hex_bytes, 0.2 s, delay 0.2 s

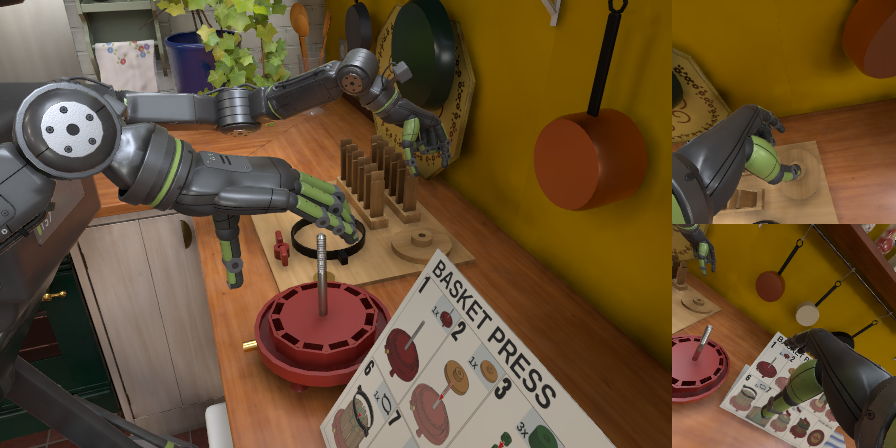R -51 280 422, 30 95 12, 88 -33 34, 96, tips 15 -12 123, 21 106 124, 4 106 125, -13 107 122, -28 104 102. L 177 399 889, 22 90 -37, -85 -1 -52, 39, tips 15 -10 125, 16 -84 125, 6 -44 74, -10 -40 66, -21 -39 60. Base. Camera 1502, 0 51 86, 100 1 0

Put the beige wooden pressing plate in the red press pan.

7F080280880080080000080080080080080080080080080080080080080080080080A80280A8087FF8049988008008008008008008008008008008008008008008007F97FD800
